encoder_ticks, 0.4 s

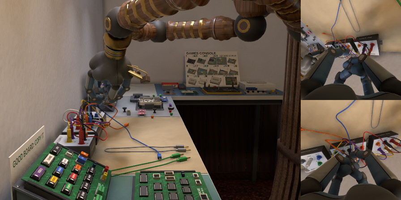R joints 44 88 -91 113 78 -78 36, 686 -111 131, 22 14 -97, 80 54 26, 0, tips 0 21 145, 8 -1 175, 0 -23 104, -9 0 175. L joints 55 100 -98 118 103 -44 -12, 654 87 188, 19 -54 -82, -27 77 -57, 0, tips 0 -20 149, 20 0 179, 0 25 106, -20 0 179. Torso joints 298. Base. Camera 581 1174 383, -6 -98 -18, -100 6 0
2548,3047,1013,3331,2940,1165,2456,0,0,21,145,8,-1,175,0,-23,104,-9,0,175,2673,3189,938,3391,3216,1548,1909,0,0,-20,149,20,0,179,0,25,106,-20,0,179,298,0,0,2048

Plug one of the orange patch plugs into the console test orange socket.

2553,3072,1045,3329,2968,1172,2428,0,0,25,140,1,-1,170,0,-24,108,-1,0,170,2673,3189,938,3391,3216,1548,1909,0,0,-26,140,20,0,179,0,25,114,-20,0,179,298,0,0,2048
